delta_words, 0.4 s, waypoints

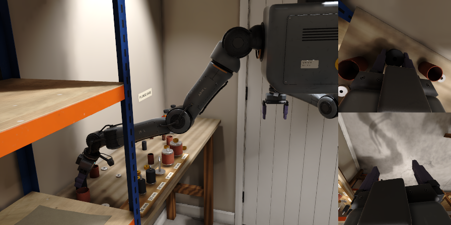R 533 487 1556, 0 100 0, 99 0 -13, 94. L -401 633 1194, -44 90 3, 6 0 100, 46. Base. Camera 668, -1 27 96, 100 4 0

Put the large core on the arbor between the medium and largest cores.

R up 1 L right 20 up 40 away 10 close 8 B500500500
